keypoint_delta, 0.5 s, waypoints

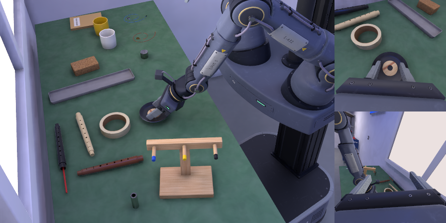R -25 556 1136, -42 7 -91, -84 -40 36, 110. L -106 903 963, -65 73 20, 30 0 95, 53. Camera 926, -5 69 72, 100 7 0

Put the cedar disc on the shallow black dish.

R500500500500500500500500500 L505465499504500514495500485
